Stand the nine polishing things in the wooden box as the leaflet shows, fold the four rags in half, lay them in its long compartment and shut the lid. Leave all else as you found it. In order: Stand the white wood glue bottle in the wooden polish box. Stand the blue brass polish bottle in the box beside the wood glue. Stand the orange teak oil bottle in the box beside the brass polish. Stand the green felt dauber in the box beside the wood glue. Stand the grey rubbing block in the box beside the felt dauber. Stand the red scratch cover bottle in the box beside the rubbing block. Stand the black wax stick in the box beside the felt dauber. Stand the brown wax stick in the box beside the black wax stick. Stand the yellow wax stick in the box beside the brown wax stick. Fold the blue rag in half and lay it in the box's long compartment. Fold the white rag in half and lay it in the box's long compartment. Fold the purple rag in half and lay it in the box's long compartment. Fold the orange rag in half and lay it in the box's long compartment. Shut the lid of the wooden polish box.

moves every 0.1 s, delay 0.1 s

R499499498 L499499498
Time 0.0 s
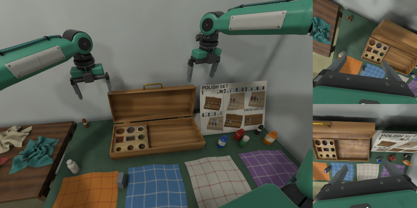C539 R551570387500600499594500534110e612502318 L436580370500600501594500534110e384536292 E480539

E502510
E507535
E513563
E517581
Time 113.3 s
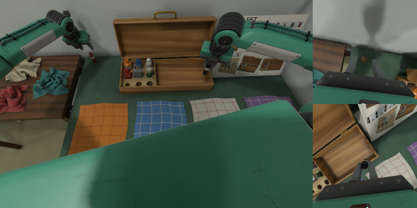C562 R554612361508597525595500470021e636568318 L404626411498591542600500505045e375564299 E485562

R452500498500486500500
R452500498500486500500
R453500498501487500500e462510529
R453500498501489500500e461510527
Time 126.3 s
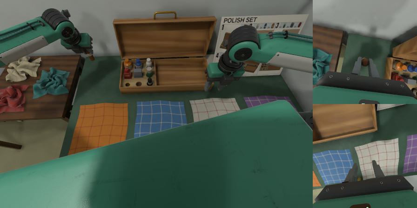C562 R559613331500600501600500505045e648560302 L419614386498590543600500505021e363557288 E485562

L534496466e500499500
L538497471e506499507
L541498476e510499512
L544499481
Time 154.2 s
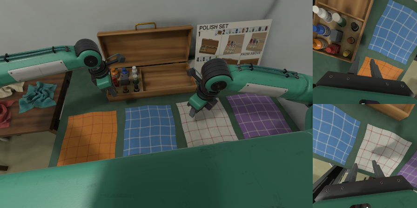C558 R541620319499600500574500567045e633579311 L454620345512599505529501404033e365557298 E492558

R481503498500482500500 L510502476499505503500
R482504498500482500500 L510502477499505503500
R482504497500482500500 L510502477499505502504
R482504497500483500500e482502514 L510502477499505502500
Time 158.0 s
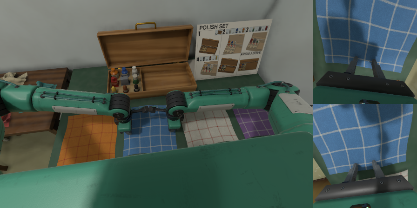C558 R518653317500600500494500600045e611596321 L468653314500600500506500400044e378575306 E492558

R500502500
R500503500500499500497
hold
R500502500
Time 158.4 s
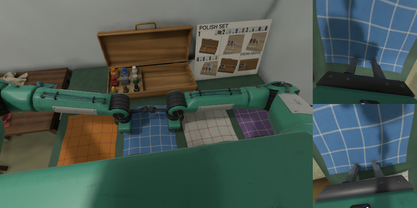C558 R518653317500600500493500600043e611596321 L468653315500600500506500400044e378576306 E492558

hold
R500501500501501500492 L500502499500500500490
L500502499500500500490
R500502500
L500502499500500499503
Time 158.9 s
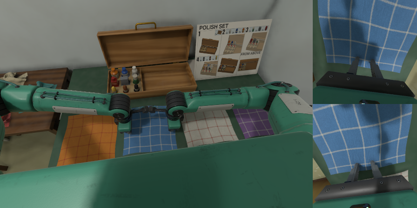C558 R518653317500600500494500600036e611596321 L468653314500600501506501400035e378575306 E492558

R500502500500500501494 L500502499500500499496
R500501500
hold
R500502500
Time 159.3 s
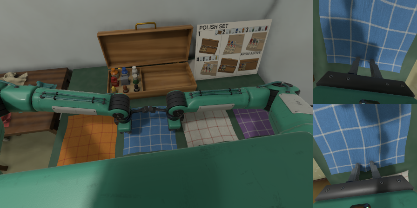C558 R518653317499600500493500600031e611596321 L468653314500600501506501400032e378576306 E492558

R500502500501500500493 L500502499500500500490
L500501499500500500490
R500502500500500500492 L500502499499500500495
hold
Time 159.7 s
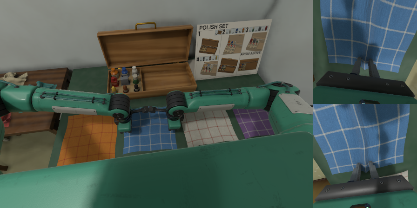C558 R518653317500600500493500600018e611596321 L468653315500600500506500400019e378576306 E492558

R501502500501500500494 L500502499500500500492
hold
R500501500500500500493 L500502498500500500494
R500502500500500500493 L500502498500500500494
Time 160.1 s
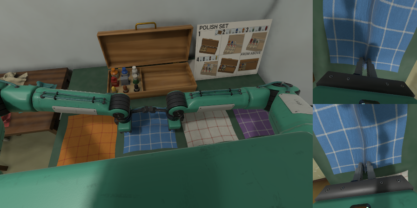C558 R518653317500600500493500600003e611596321 L468653315500600501506501400005e378576306 E492558

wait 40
L500503499
hold
L500502499
hold
hold
hold
hold
hold
hold
hold
hold
hold
R500499500 L500500499
R500497500 L500497499
R500493499500500500495 L500493499500500500495
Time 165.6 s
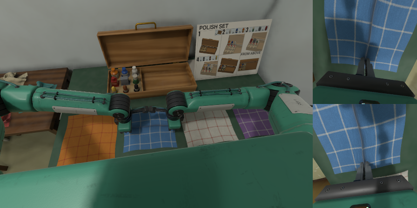C558 R518653317500600500493500600003e611596321 L468653314500600501506501400004e378576306 E492558

R500488498 L500488499
R500484499 L500485499
R500482499 L500483499
R500482499 L500481499
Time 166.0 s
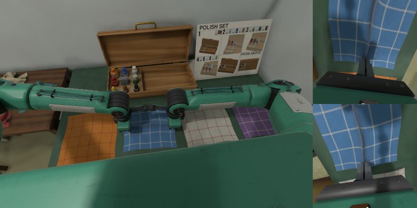C558 R518648317500600500493500600003e611594322 L468648314500600501506501400002e377572306 E492558

R500481500 L500480498499499500500
R500480500500499500500 L500480498
R500480501500498500500 L501480498500498500500
R500480501500498499500 L501481497500498500500
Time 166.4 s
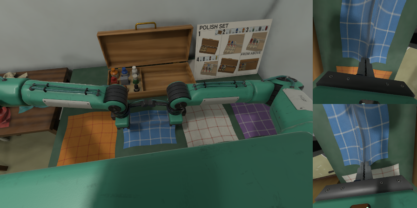C558 R518639317499600500492500600003e611590324 L468639314500600500508500400002e377568307 E492558

R500480501500498499500 L500481497500498500500
R499481501500498500500 L500481497500498500500
R499481502500498500500 L500481496500498500500
R500481501500498500500 L500481497500498500500e500486502
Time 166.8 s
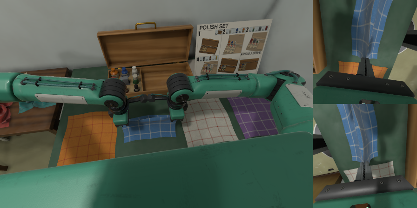C558 R518631318500600500489500599003e610586327 L469631313500600500511500401002e376564307 E492558

R500481501 L500482497500498500500e501487502
R500485500500499500500 L501485497
R500488500 L500488498499499500500
R500490500500499500500 L500490499
